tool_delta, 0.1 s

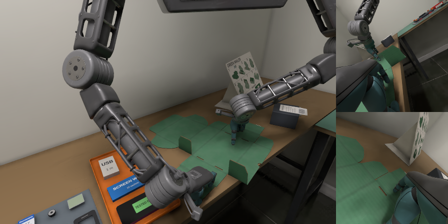R 281 497 703, 0 100 0, 40 0 92, 59, tips 14 -4 125, 15 98 126, 6 43 75, -10 40 66. L 97 507 405, 19 96 20, -65 28 -71, 29, tips 17 -16 107, 16 -77 108, 6 -44 74, -10 -40 66. Base. Camera 513, -2 46 89, 100 4 0

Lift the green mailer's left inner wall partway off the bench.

R498499509500499500503t502496499i502499501m500500500r500500500 L496497503502499500501t501500500i499500500m500500501r500500499
